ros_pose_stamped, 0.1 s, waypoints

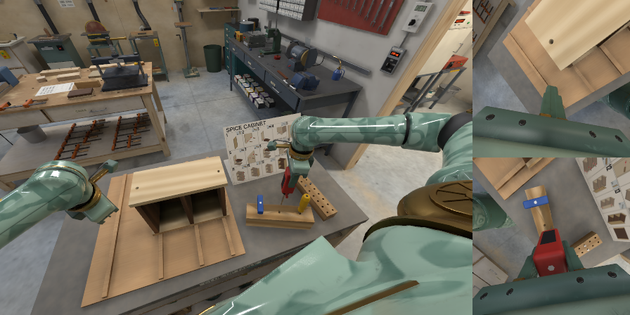R 332 -405 1127, 1 -1 -100, 83 -56 1, 42. L 492 141 1163, 35 -1 -94, -86 -40 -32, 0. Base. Head -30 45. Camera 84 -40 1628, 61 -35 -71, -50 -87 0
right_pose: {position: {x: 0.3323, y: -0.4049, z: 1.1269}, orientation: {x: 0.883, y: 0.469, z: 0.003, w: 0.005}}
right_gripper: {position: 0.0418}
left_pose: {position: {x: 0.4916, y: 0.1408, z: 1.1626}, orientation: {x: -0.823, y: 0.540, z: -0.151, w: 0.096}}
left_gripper: {position: 0.0000}
base: {forward: 0.0000, left: 0.0000, turn_left: 0.000}
head: {pan: -0.525, tilt: 0.786}

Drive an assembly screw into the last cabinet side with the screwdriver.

right_pose: {position: {x: 0.3771, y: -0.4608, z: 1.1262}, orientation: {x: 0.879, y: 0.478, z: 0.003, w: 0.005}}
right_gripper: {position: 0.0014}
left_pose: {position: {x: 0.4923, y: 0.1404, z: 1.1622}, orientation: {x: -0.823, y: 0.540, z: -0.150, w: 0.096}}
base: {forward: 0.0000, left: -0.0001, turn_left: 0.000}
head: {pan: -0.522, tilt: 0.785}
